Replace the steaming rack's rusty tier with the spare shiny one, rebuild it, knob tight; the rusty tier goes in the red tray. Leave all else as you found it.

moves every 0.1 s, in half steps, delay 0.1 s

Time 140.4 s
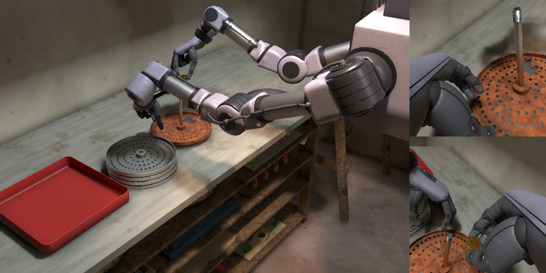C532 R478672617496594467401499512013t515532624i522561626m505558624r488543556l472540551e567650586 L457700589527595512533502405049t515485624i523421626m505421626r489460566l473462560e517652517

R525582558501520502500 L527522544
R525582558501518502500 L537520537
R525582558500518500500t503521493i499485495m500491496 L544518530
R525582558500520500500t503524491i499484494m500490495 L545518524
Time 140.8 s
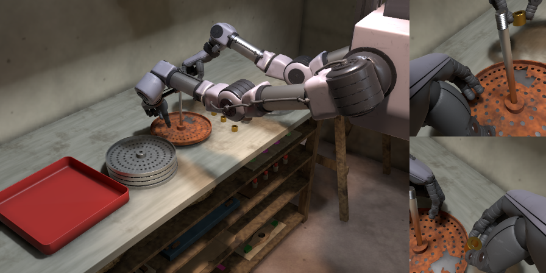C532 R483690631490594468404499526013t515532624i522561626m505558624r488543556l472540551e573657591 L463704600527595512533502405049t515485624i523421626m505421626r489460566l473462560e520647523

R521580549502518499500t504526489i499482493m500489494 L540518518
R517580540502514499500 L534520513
R508564521 L523520508
R503546508501502502500t504526490 L515520504
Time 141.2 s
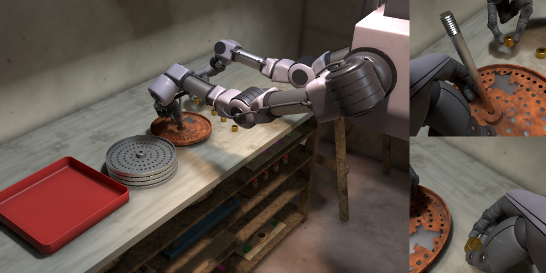C532 R488708642487594470408500538012t514532624i522561626m505558624r488543556l472540551e577659596 L472708604527596512533503406049t515485624i523421626m505421626r489460566l473462560e527654525

R498534501 L508518501
R499530498t503519494i499486495m500492497 L503518500
R497518500t503518494i499487495m500493497 L500512500
hold
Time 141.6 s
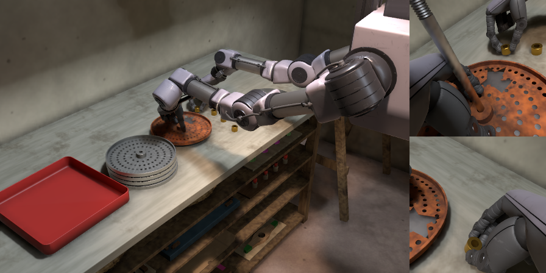C532 R488717643486594470408499539012t514532624i522560626m505558624r488543556l472540551e577658597 L474712605527596512533503406049t515485624i523421626m505422625r489460566l473462560e528655525

R502502499
Rt503522493i499486495m500492497
Rt503520493i499487495m500493496 Lm500498500
Rt502514496i499490497m500495498 Lt500499500i500503499m500501500
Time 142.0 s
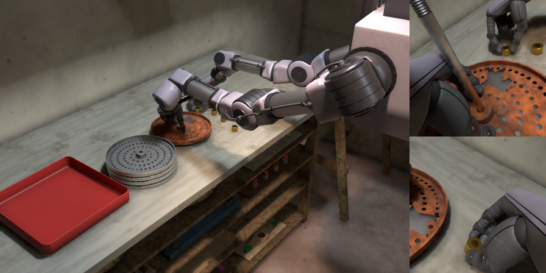C532 R488717643486594470408499539013t515531624i522560626m505558624r488543556l472540551e577657597 L474712605527596512533503405049t515485624i523421626m505422625r489460566l473462560e528655525

Rt501505499i500497499m500498499 L500504497t500495500i499506499m500505500
R500500500t500499500i500501500m500501500 L499506498t500492500i499509500m500509501
Lt500489500i499510500m500511500
Ri500501500m500501500 Lt500489500i499511500m500511500
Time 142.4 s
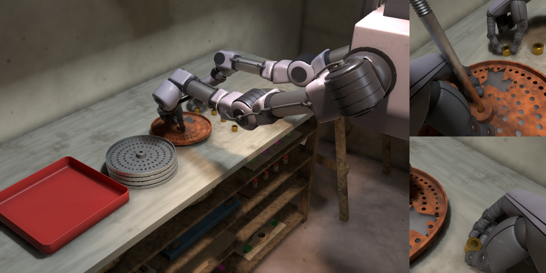C532 R488717643486594470408499539015t515530624i522561626m505558624r488543556l472540551e577657597 L473712605527596512533503406040t515481624i523426625m505425625r489460566l473462560e528655525

R500500497t500500499m500501500 Lt500496500i499510500m500513500
R500496497t500497500i500503500m500503500 Lt500502500i500505500
R502480499t500493499i501508499m500509500r500499503l500499502 Li500499500m500507499
R510464500t501491500i501510499m500512500r500499505l500499504 Lt500496499i500502499m500504498
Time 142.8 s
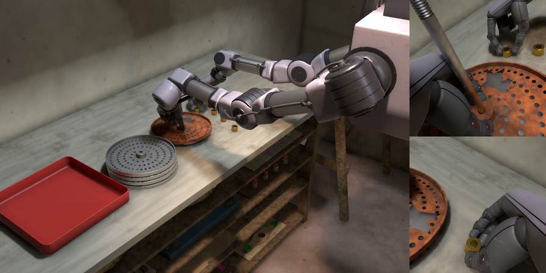C532 R488717644486594470408499539018t514529624i522563626m505560624r488543556l472540551e577657597 L473712606527596513533504406029t515479625i522437626m505433627r489460566l473462560e528654525

R540466508500494500500t501490500i501511500m500513501r500499505l500499505 Lt501485497i499507498m500507497r500500499l500500499
R572480517502488499500t500490501i501510500m500512501r500499506l500499505 Lt502475493i499513496m500512495r500500497l500500497
R591492523502484499500t500489500i501510500m500511500r500499505l500499504 Lt502469490i499516494m500516493
R595496522500484500500t500489500i501511500m500511500r500499504l500499504 Lm500515494r500500497
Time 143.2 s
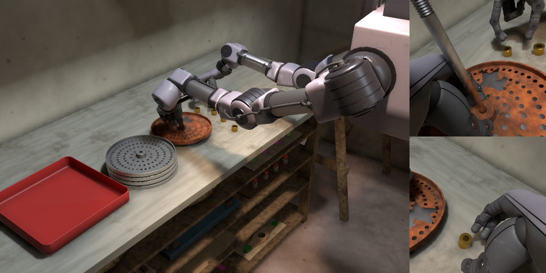C532 R496710646488595471406499535042t515518624i523575625m505575625r488541561l473539556e583665597 L473712605527596513533503405025t515476624i522437625m505435625r489460565l473462559e528654525

R595500525500484500500t500490500i501510500m500510500 Lt504472491i499517494m500509497r500500497l500500498
R599502527500482500500t500494500r500499501 Ll500500498
R600502526500482500500r500500501 Lr500500497l500500498
R596500524500484500500 Lr500499497l500500498
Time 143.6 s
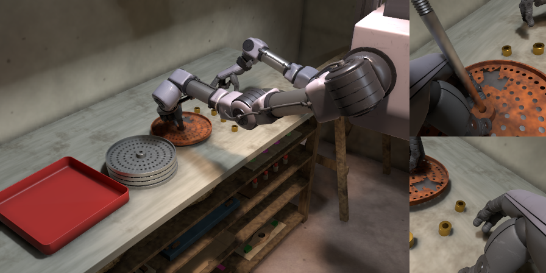C532 R517710652491595471403498523067t515506624i524587625m505587625r489540565l473538560e599673603 L473713605527596512533503406022t514475624i522437625m505439624r489460561l473462556e528655525

R595502525500484500500
R593502526500484500500 Li499518494r500499498l500499498
R595502525500484500500
R592502525500484500500 Lr500499498l500499498
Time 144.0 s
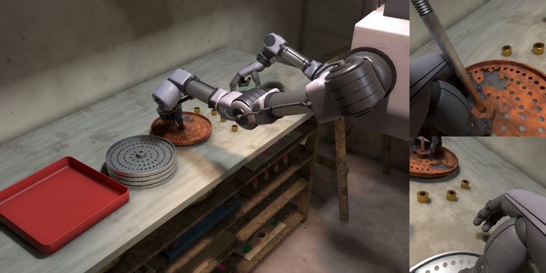C532 R538710658495595471401498511068t515505624i524588625m505588625r489540566l473538560e617676611 L473713605527596512533503406022t514475624i522437625m505439624r488459558l473462553e528655525

R582504522500486500500
R566504516500490500500
R548504512500492500500 Lm500508497r500499499l500499499
R533506508
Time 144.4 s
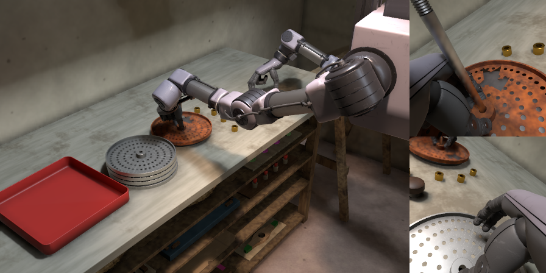C532 R556710663497596471400497501068t515505624i524588625m505588625r489540566l473538560e632674617 L473713605527596512533503406022t514475624i522437626m505439624r488458556l473461552e528655525

R515504504500498500500
R506502501
hold
hold
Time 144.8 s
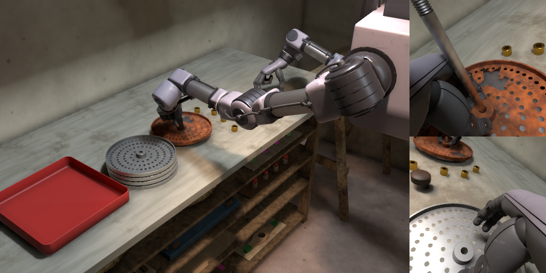C532 R560711665498596471400497498068t515505624i524588625m505588625r489540566l473538560e635672618 L473713605527596512533503406022t514475624i522437626m505439624r488457555l472460551e528655525

R501512492t500503500i500498500m500498500 L503486498
R501524484t500506500i499494500m500495500 L503462498t505472490
R501530484t500510500i499491500m500491500 L502432499
R500524493t500511500i499490500m500490500 L502416499t506476493m500508497
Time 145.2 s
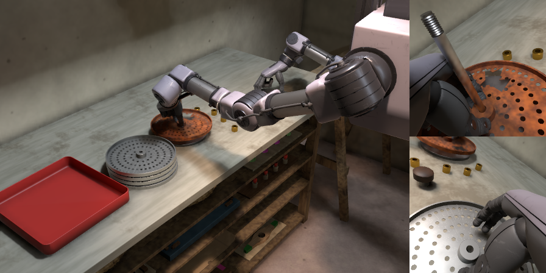C532 R560714663498596471400497498061t515509624i524585625m505585625r489540566l473538560e636674617 L473707605527596512533503406022t513474624i522436626m505438625r488457555l472460551e529656525

R500516497t500511500i499489500m500489500 L500406500t506475492i498520493
R500508500t500510500i499489500m500489500 L500402500t505482495i499516494m500505498l500499500
Rt500509500i499489500m500488500 L500404500
Rt500509500i499489500m500488500 L502406499t504480494i499517494m500505498
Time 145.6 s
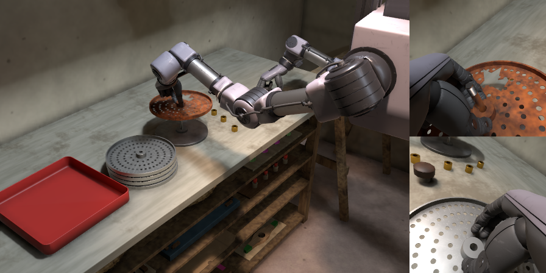C532 R560717662497596471400497498036t515521624i523571625m505574625r489540566l473538560e635675616 L473686605527596512533503406022t515474624i522436626m505439625r488457555l472460551e530655527

Rt500497500i500495500m500487500 L502418499t503481495i499516495m500504499
Ri499495500m500493499 L502428499t503479494i499517494m500505498
Ri500496500m500492498 L502448499t504476493i498518494m500506498
Rt501505500i500499500m500497499 L498464497t504474492i498520493m500507497
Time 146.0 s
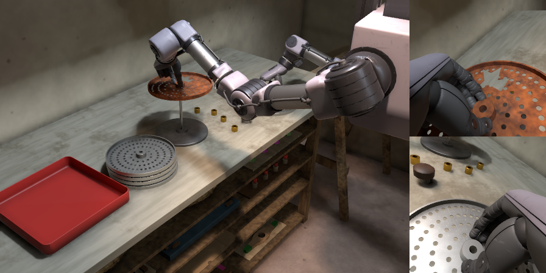C532 R559716662497596471400496498032t514518625i522563626m505567626r489540566l473538560e635675616 L473669605527596512533503406022t515474624i522436626m505439625r488457555l472459551e528649529

Rt502516497i500496498m500493497r500500499l500500499 L487482482500494500500t504472491i498520492m500508497
Rt502526494i499492497m500488496r500500497l500500497 L471496464500486500500
Rt503533490i499489495m500484493 L456500443499478498500
Rt503527492i499485495m500491497r500500497 L441498429500472500500
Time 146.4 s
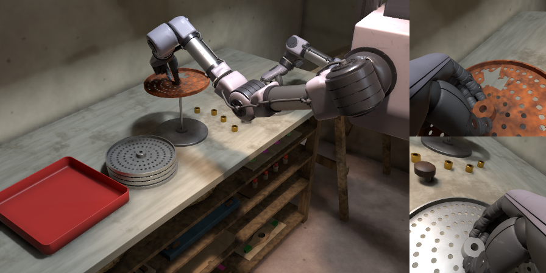C532 R560717662498596471400497498024t514523624i522562625m505562624r489540564l473538558e636675616 L470666599526596514539503408021t515474624i522436626m505439625r488457555l472459551e526649528

Rt503527492i499484494m500489496r500500497l500500498 L437498423500470500500
Rl500500498 L437502420500470500500
Rr500500497l500500498 L436510418500470500500
Rt504528491m500490496r500501497l500500498 L438518421500470500500
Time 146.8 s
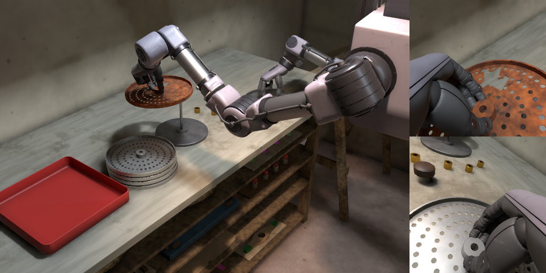C532 R560717662498596471400497498023t514523624i522561625m505561624r489540561l473538555e635675616 L456666582522596520559503420021t515474624i522437626m505439625r488457555l472459551e522656519

L439526423499470498500
Rr500501497l500501498 L438532424500470500500
L438532424498470501500
L439532423498470501500
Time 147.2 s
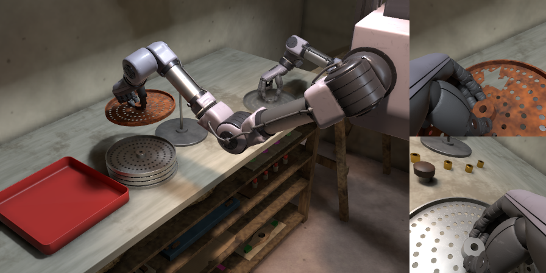C532 R560717662498596471400497498023t514524624i522562625m505561624r488541557l473538553e635675616 L442673565518595524576503435021t515474624i522437626m505439625r488457555l472459551e517662507

Ri499484494r500501499l500501498 L438532421500470500500
L439532423500472500500
L438532421498470501500
L440532425498470501500
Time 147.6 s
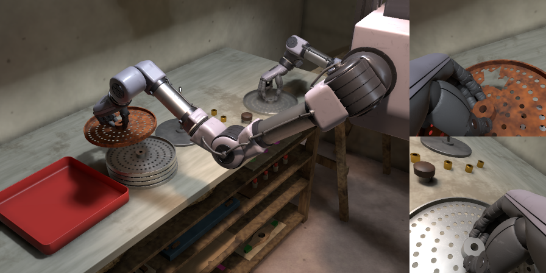C532 R560717662498596471400497498023t514524624i522562625m505561624r488542556l472539551e635675616 L429680548512595527589502454021t515474624i522437626m505439625r488457555l472459551e514666495

L440532425500470500500
L440532425500470500500t505472490i498520492m500506497
L439534423498470501500
L439532423498470501500
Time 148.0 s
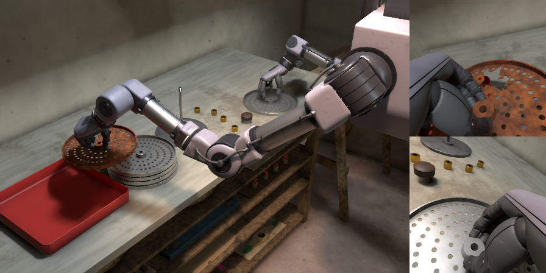C532 R560717662498596471400497498023t514524624i522562625m505561624r488543556l472539551e635675616 L416687531506596529597502475021t515474624i522437626m505439625r488457555l472459551e510666486

L439532423500470500500
L440532425501470502500
L440536425500470503500
L444538432498472501500
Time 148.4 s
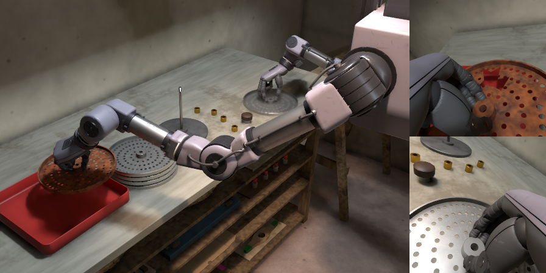C532 R560717662498596471400497498023t514524624i522562625m505561624r488543556l472539551e635675616 L403695514499595530600502498021t515474624i522436626m505439625r488457555l472459551e506663479

L458544449498478501500
L475544469498486501500
L488546484
L495540496
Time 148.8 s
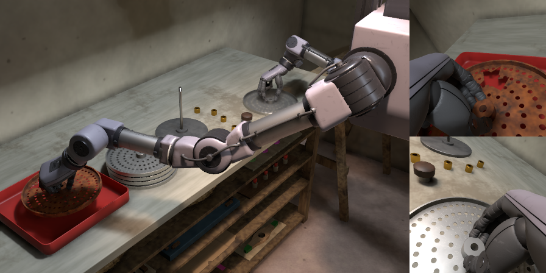C532 R560717662498596471400497498023t514524624i522562625m505561624r488543556l472539551e635675616 L395704503495596529599502512021t515474624i522436626m505439625r488457555l472459551e502658479

L498538501
L500536500
L500534500
L500530500
